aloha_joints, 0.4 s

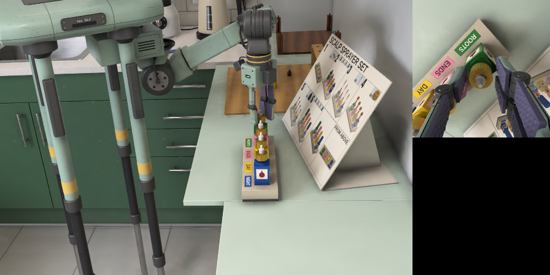R joints 19 114 75 97 -116 -101 -50, 362 -453 1017, 0 0 -100, 95 31 0, 37. Torso joints 603. Base. Camera -245 -1577 1585, 33 83 -44, 91 -40 -7
[0.335, 1.996, 1.304, 1.692, -2.032, -1.760, -0.869, 0.30, 0.603, 0.000, 0.000, 0.000]

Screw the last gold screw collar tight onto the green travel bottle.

[0.329, 2.007, 1.312, 1.691, -2.045, -1.746, -1.846, 0.30, 0.603, 0.000, 0.000, 0.000]
